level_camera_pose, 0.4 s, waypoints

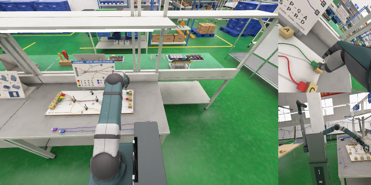R -134 761 809, 1 100 1, 0 -1 100, 12, tips 18 28 124, 16 67 126, 6 44 68. Base. Head -92 46. Camera 1709, 0 72 70, 100 0 0
R467690452501600501500499600012t500500500i500500500m500500500 B500500500 E500500

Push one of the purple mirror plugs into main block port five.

R464686430501600501501499600013t498498501i500499500m500500505 E501500
